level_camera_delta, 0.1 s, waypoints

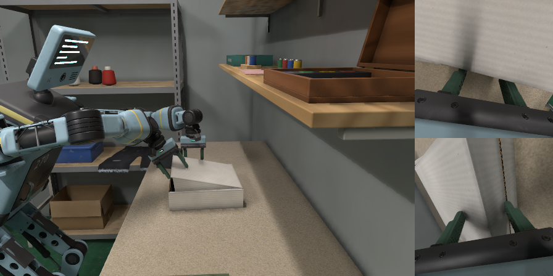R -128 449 1128, 52 86 4, -85 52 -7, 74. L -67 473 1278, 1 100 -8, -100 0 -3, 60. Base. Camera 561, 0 27 96, 100 1 0

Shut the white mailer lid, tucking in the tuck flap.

R501500500500500505503 L500510500499500500500 B500500500
